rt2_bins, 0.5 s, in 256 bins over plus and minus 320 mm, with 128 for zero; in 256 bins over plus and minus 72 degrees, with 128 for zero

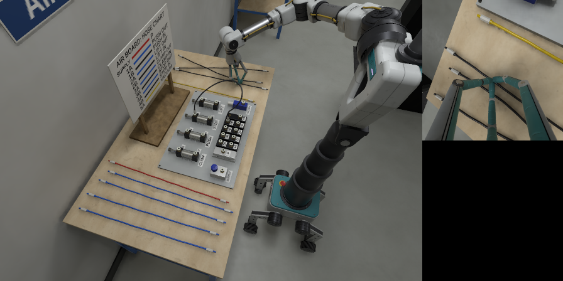R 502 -382 864, -30 0 -95, 95 0 -30, 0, tips 0 -6 199, 6 2 200, -6 1 201. Base. Camera 331 692 1841, 17 -53 -83, -95 -30 -1

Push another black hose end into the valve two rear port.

0 81 129 128 128 128 127 255 128 128 128 128 128 128 128 128 128 128 128 128
